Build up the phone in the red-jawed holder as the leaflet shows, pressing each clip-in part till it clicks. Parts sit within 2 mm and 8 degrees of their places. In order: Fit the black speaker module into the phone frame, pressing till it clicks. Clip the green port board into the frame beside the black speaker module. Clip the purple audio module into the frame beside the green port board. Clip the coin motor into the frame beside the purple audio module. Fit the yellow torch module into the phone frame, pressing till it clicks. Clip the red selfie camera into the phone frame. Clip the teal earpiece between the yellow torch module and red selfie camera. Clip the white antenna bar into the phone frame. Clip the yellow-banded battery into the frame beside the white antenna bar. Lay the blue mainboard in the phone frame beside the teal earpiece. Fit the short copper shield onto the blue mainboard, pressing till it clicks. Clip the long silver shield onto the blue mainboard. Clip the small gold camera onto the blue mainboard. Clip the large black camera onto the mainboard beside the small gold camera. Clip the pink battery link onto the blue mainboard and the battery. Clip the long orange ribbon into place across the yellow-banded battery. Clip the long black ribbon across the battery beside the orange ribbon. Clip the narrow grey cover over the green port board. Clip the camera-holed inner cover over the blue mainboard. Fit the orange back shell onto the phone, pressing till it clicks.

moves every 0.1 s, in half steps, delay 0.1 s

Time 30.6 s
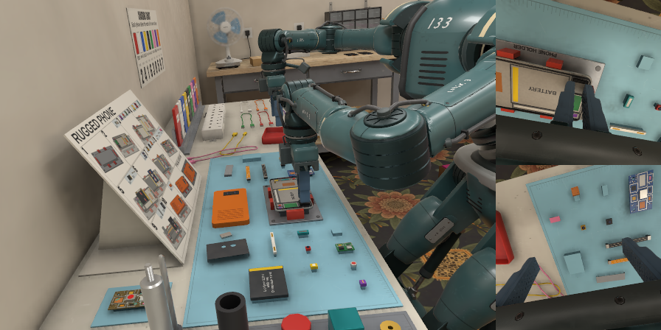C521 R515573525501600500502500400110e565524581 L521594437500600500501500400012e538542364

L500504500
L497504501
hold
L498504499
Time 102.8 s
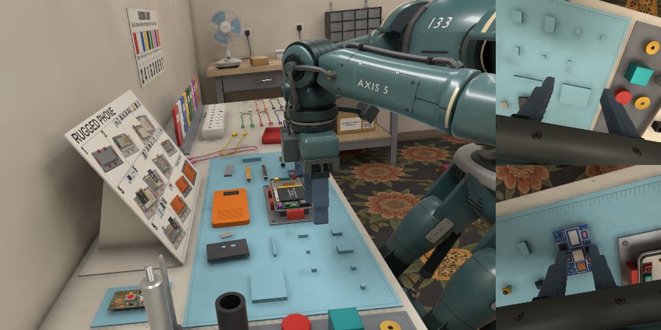C521 R526601492500600500501500400028e546536564 L518572383500600500501500400062e570530330

R500500500500500500481
hold
hold
hold
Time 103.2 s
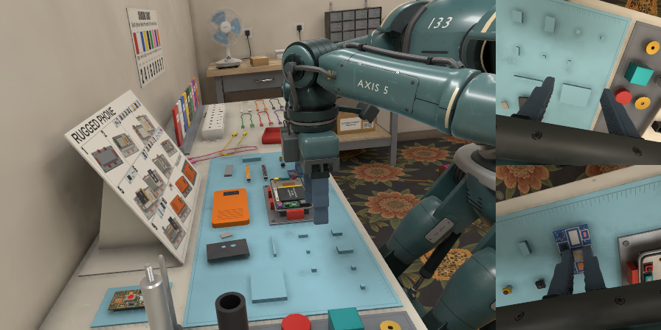C521 R526601492500600500501500400013e546536564 L518572383500600500501500400062e570530330

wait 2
R500492500
R501480498
R495458490
R490442473
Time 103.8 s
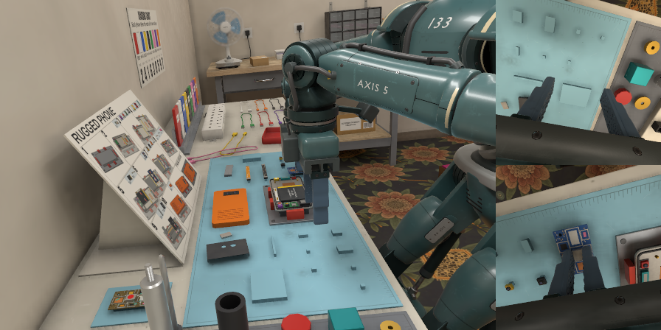C521 R525596491500600500501500400012e545534563 L518572383500600500501500400062e570530330

R476456444
R462482416
R457496401
R460500405498500499500
